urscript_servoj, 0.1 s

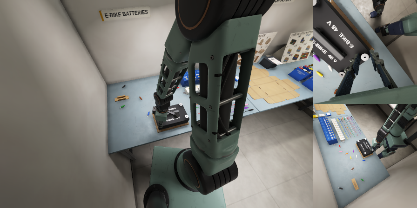R joints -26 24 3 143 -8 13 131, 282 141 103, 1 0 -100, -100 7 -1, 33. Torso joints 447. Base. Camera -9 142 752, 56 6 -83, 10 -99 0
servoj([-0.4605, 0.4197, 0.0598, 2.5009, -0.1383, 0.2203, 2.2908])
rq_move(193)
set_torso([0.447])
set_base([0.000, 0.000, 0.0000])

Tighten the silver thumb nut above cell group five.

servoj([-0.3558, 0.4246, 0.1666, 2.4996, -0.3189, 0.2279, 1.9469])
